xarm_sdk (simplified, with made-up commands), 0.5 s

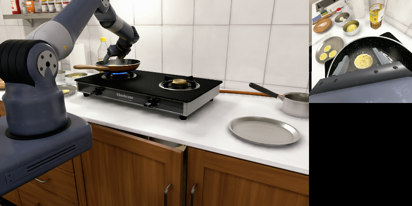R 698 365 1041, 16 78 -60, 98 -19 1, 75. Base. Camera -238 -602 1242, 76 56 -33, 58 -81 -1
arm.set_servo_cartesian([698.1, 364.8, 1041.4, 179.3, -53.0, 79.7])
arm.set_gripper_position(578)
base.move(0.0, 0.0, 0.0)

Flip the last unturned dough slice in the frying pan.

arm.set_servo_cartesian([698.2, 364.7, 1008.0, 179.3, -53.0, 79.7])
base.move(0.0, 0.1, 0.0)
